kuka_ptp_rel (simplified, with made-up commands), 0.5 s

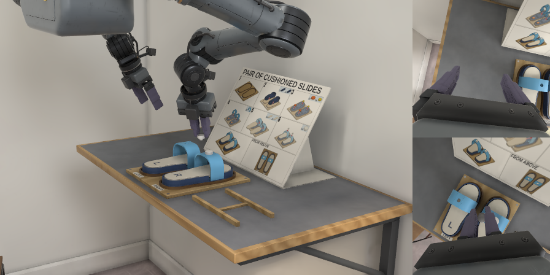R joints 66 22 -103 116 -56 -50 -51, 355 23 936, 36 29 -89, 63 -78 0, 19. L joints -8 79 -28 134 -38 -48 -71, 350 330 963, 47 0 -88, 0 -100 0, 94. Torso joints 541. Base. Camera -494 -1353 1361, 51 82 -26, 85 -53 1

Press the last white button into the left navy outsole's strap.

R: PTP_REL {A1 -1.25, A2 -11.46, A3 0.38, A4 -11.47, A5 2.37, A6 2.71, A7 -5.58}
R: GRIP(0.4)
L: PTP_REL {A1 0.05, A2 -0.14, A3 -0.02, A4 -0.01, A5 -0.07, A6 -0.08, A7 -0.02}
